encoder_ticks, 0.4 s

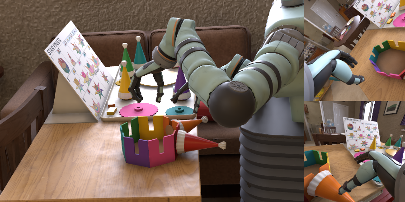R joints 12 5 -55 135 -3 -111 127, 360 13 92, 45 51 -73, 83 -55 12, 81, tips 13 -9 104, 18 88 104, 3 87 105. L joints 33 85 -5 141 103 -102 90, 395 279 223, 0 0 -100, -100 5 0, 36, tips 13 -15 105, 18 -64 105, 3 -64 105. Torso joints 235. Base. Camera 39 1453 716, 26 -89 -38, -96 -26 -7
2189,2103,1418,3580,2013,780,3488,81,13,-9,104,18,88,104,3,87,105,2421,3015,1995,3650,3218,886,3067,36,13,-15,105,18,-64,105,3,-64,105,235,0,0,2048

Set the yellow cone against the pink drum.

2280,2136,1533,3587,2187,698,3303,81,13,-9,104,17,88,105,3,88,105,2419,3015,1996,3651,3217,886,3067,36,13,-14,105,18,-64,105,4,-63,105,235,0,0,2048
